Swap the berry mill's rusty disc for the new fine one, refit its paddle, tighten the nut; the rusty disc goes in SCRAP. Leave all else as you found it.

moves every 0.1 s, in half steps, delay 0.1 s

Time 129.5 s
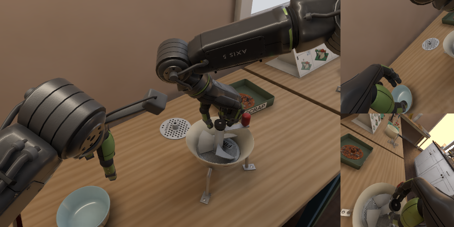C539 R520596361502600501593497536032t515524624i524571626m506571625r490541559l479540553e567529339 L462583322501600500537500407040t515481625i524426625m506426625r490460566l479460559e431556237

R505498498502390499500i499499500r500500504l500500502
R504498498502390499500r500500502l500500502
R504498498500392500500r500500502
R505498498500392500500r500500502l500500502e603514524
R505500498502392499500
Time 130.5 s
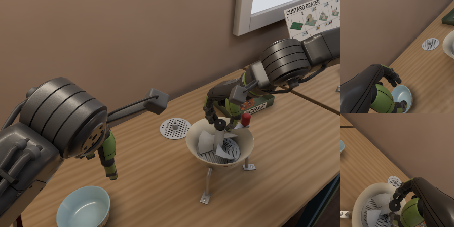C539 R521596361499600501426498567032t515523624i523570626m506570626r490540566l479539559e616536349 L462583322500600500537500407040t515481625i524426625m506426625r490460566l479460559e431556237

R501500502500424500500e522558519
R500498500501448502500
hold
hold
hold
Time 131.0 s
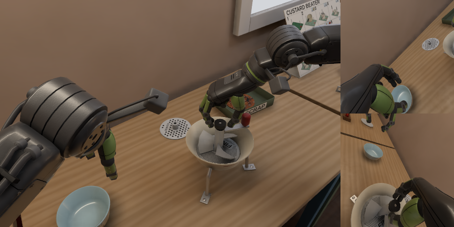C539 R521596361497600500402497520032t515523624i523570626m506570626r490540566l479539560e622547352 L462583322500600500537500407040t515481625i524426625m506426625r490460566l479460559e431556237

R502500499t500502501i500496500m500496500
R503500501499506498500t500511501i500494500m500489500
R502500499499522498500i500494500m500494500
R503498497500538500500t500502499i500497499m500498498
R503500497500558500500t502511495i499493497m500494495r500500498l500500498
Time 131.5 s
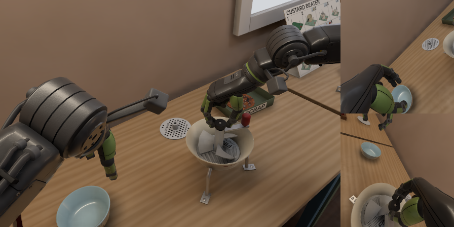C539 R521596361498600500404498527023t514528625i524567626m506566627r490540566l479539560e621546352 L462583322500600500537500407040t515481625i524426625m506426625r490460566l479460559e431556237

R501500497500574500500t504522491i498487496m499487494r500500497e470468496
R501498497500584500500t504527489i498484495m499485494r500500497l501500497e452474502
R499496498500594500500t504525490r500500497
R499496498500602500500t503525490i497483494m500485494r500500497l501501497
R498496501500606500500t502517495i497488497m500490497r500500497
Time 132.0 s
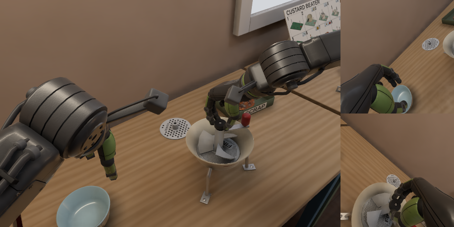C539 R521596361499600501445498583020t515531623i525566625m505565625r490540563l479539557e611538351 L462583322500600500537500407040t515481625i524426625m506426625r490460566l479460559e431556237

R498496501498608501500t502518494r500500497l500500498e390462479
R500496500498610501500t503520494r500500497l500500498e389464469
R500496500500610500500t504524492i498487496m500489496l500500498
R500496500500610500500t504527490i498485495m500488495r500501498l500501498
R500496500500610500500t504529488m500487494e417514482
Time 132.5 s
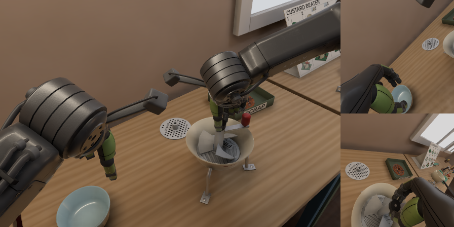C539 R520596361501600502543498590021t514529624i524565625m505565625r490540559l479540553e583529345 L462583322500600500537500407040t515481625i524426625m506426625r490460566l479460559e431556237

R501496502498610501500r500501499l500501499
R501496502499610503500r499501499l500501499
R501496502499608503500t505528489i497484494e452522491
R501496502499594503500e459504481
R500494500501554502500t505527489r500501499
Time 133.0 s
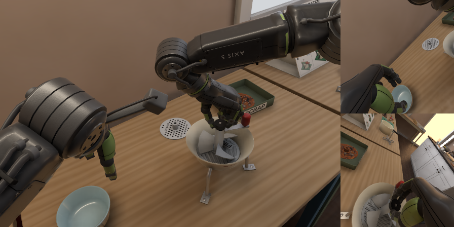C539 R520596362503600500600497508020t514530624i524565625m505565625r490541557l478542551e565534342 L462583322500600500537500407040t515481625i524426625m506426625r490460566l479460559e431556237

hold
hold
Rt504525491i497485495m500487495r500501499
R500494500499494503500t502511497i499493498m500494498r500501500
R500494500499488503500t500499500i500501500m500501500r500499500
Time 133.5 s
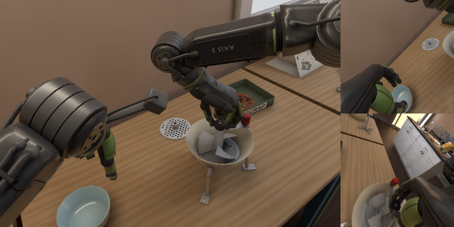C539 R520596362503600500599497484020t515530624i524565625m505565625r490542556l478542551e562534340 L462583322500600500537500407040t515481625i524426625m506426625r490460566l479460559e431556237

R502496499501478502500t500497500i500502500m500502500r500499500
R502496499501444502500t499496500i500504500m500504500
R502498499500408500500t500496500e532466492
R504498500500392500500t500497500m500502500
R505498498500390500500t500498500r500499502l500499501
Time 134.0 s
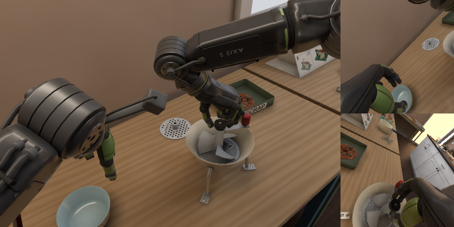C539 R520596361502600501596498526029t515526624i525570626m505570626r490542556l478542551e566530339 L462583322501600500537500407040t515481625i524426625m506426625r490460566l479460559e431556237

R505498498502392499500i499500500m501500500r500499503l501497503e569474508
R504498498502392499500r500499507l500498505
R504498498500392500500
R504500498500392500500r500499504l500500502e600508523
R504500500500392500500r500500502l501500502
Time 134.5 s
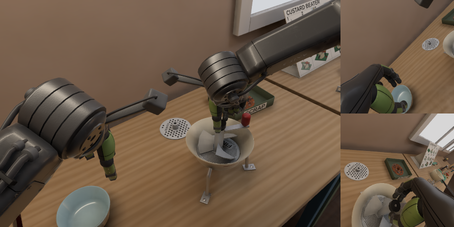C539 R520596361501600502525498597031t515524624i524570626m506570626r490540562l478539555e587524343 L462583322501600500537500407040t515481625i524426625m506426625r490460566l479460559e431556237

R505498498502400499500r500500502
R504498498503438501500r500500502
Rl500500502
R502498499500498500500r500500501
Rl500500502
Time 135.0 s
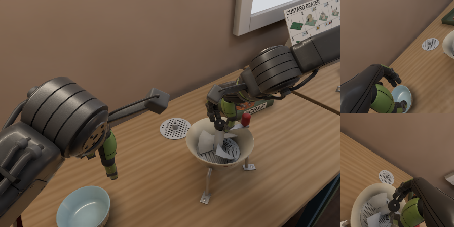C539 R521596361499600503457497590031t515524624i524570626m506570626r490540565l479539558e606530347 L462583322500600500537500407040t515481625i524426625m506426625r490460566l479460559e431556237

R502498499
Rt500505501i500493500m501494500
R501500497500502500500t500510501i500489500
R500500496499506498500t500507500i500494499m500494499
R500500496497508499500t501502499m500498499
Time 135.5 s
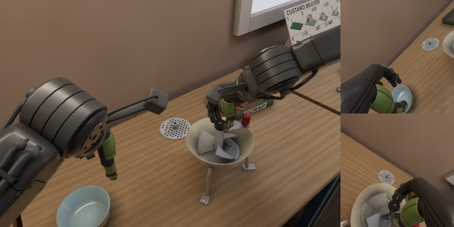C539 R521596361499600503458497591024t514527625i524566626m507566626r490540566l479539560e606530347 L462583322500600500537500407040t515481625i524426625m506426625r490460566l479460559e431556237

R501500497498516501500t502512496i498492497m499493497r500500499l500500499
R501500497500552500500t504524492i498486496m499488495r500500497l500500497e445474485
R499498498500590500500t505532487i497482494m499484493l501500497
R497498499500606500500r500500497
R497498499500608500500m500486494r500500497l501501498e396488474
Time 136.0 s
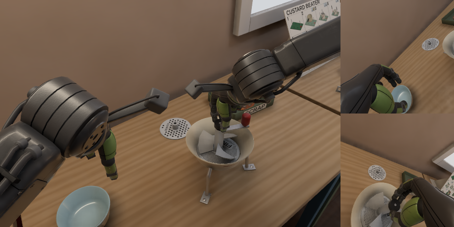C539 R521596361500600502487498599020t514529624i524565625m506564625r490540564l479539558e595525344 L462583322500600500537500407040t515481625i524426625m506426625r490460566l479460559e431556237

R498496501500610500500r500500497l501500498
R499496503500608500500t506530488r500500497l500500498
R501496502498596501500t509530488r500500497l500500498
R502496499499584503500e448520493
R502496499501572502500t515530488m498483493r500501498l500501498
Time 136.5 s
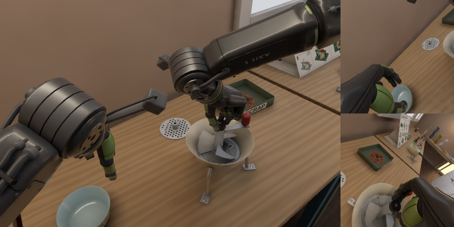C539 R520596362502600501582498557019t507530623i524563625m507566625r490540559l479539554e571527340 L462583322500600500537500407040t515481625i524426625m506426625r490460566l479460559e431556237

R501496497500558500500t517530488i497486495m498482492
R501496497498534501500t519530488
Rt519530488r499501499l500501499
hold
hold
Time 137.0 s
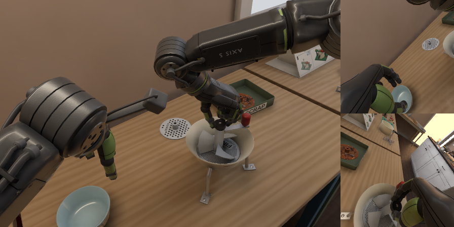C539 R520596362503600500598497518018t509531624i524561625m507568626r491541558l479540552e564531340 L462583322500600500537500407040t515481625i524426625m506426625r490460566l479460559e431556237

R503496492500498500500t511523492i498491497m498484494r500501499
R503494492500496500500t504508498i499497499m499494498r501500500
R503486492500492500500t499499500i500501500m500501500
R504472494500488500500t499497500i500503500m500503500r500499501
R507450497501480502500t499496500i500504500m500505500
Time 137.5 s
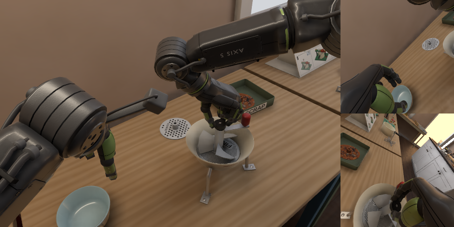C539 R520596362503600501598497521022t511529624i525563625m507569626r491541557l478541551e565530339 L462583322500600500537500407040t515481625i524426625m506426625r490460566l479460559e431556237

R513440505499472503500t502484500i500516500m500515499r499499504l500498504
R531444519498468501500t503480500i499521500m499516499r500499504l500499503
R550452532500468500500t504484500m499511499r500500506
R565460541500468500500m499504500l501498503
R572464544500468500500r500501503l501498503e588480506
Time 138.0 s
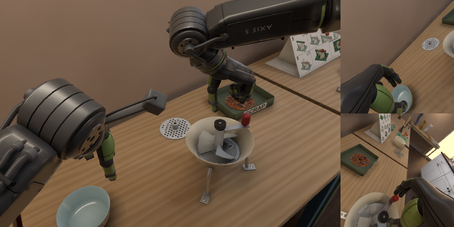C539 R526582365502600501589498545059t513510624i524583625m507585625r490540562l478540554e576523338 L462583322501600500537500407040t515481625i524426625m506426625r490460566l479460559e431556237

R572466544499468503500t501500500r500500502l501499503e589486504
R569466541499470503500r500500502
R552474532500478500500l500500501
R533484520502486499500l500500501
R515492509
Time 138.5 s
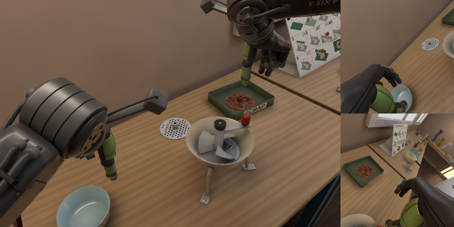C539 R543574376500600500575500567062t515508624i524585625m506586625r490540566l479538558e599520340 L462583322500600500537500407040t515481625i524426625m506426625r490460566l479460559e431556237

R504496500500498500500l500501501
hold
hold
hold
hold
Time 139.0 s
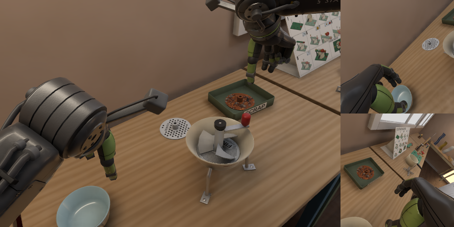C539 R545572378500600500571500570062t515508624i524585625m506586625r490540566l479539559e601520340 L462583322500600500537500407040t515481625i524426625m506426625r490460566l479460559e431556237

hold
hold
hold
hold
hold
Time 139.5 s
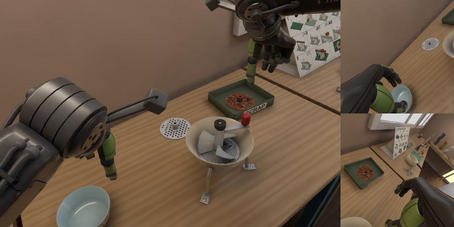C539 R545572378500600500571500570062t515508624i524585625m506586625r490540566l479539559e601520340 L462583322500600500537500407040t515481625i524426625m506426625r490460566l479460559e431556237

done
